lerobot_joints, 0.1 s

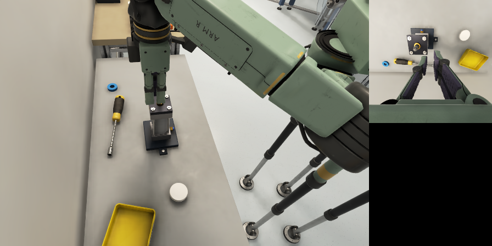R joints -74 113 71 100 64 104 129, 656 148 224, 0 0 -100, -32 95 0, 15. Torso joints 602. Base. Camera 575 513 584, 1 -63 -78, -99 -11 8
{"j1.pos": -74.3, "j2.pos": 112.6, "j3.pos": 70.7, "j4.pos": 99.5, "j5.pos": 63.9, "j6.pos": 103.7, "j7.pos": 129.3, "grip.pos": 12, "t1.pos": 601.9, "forward.pos": 0.0, "left.pos": 0.0, "turn_left.pos": 0.0}

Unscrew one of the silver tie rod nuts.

{"j1.pos": -72.1, "j2.pos": 112.4, "j3.pos": 71.6, "j4.pos": 99.5, "j5.pos": 64.2, "j6.pos": 102.7, "j7.pos": 127.8, "grip.pos": 12, "t1.pos": 601.9, "forward.pos": -0.1, "left.pos": 0.0, "turn_left.pos": 0.0}
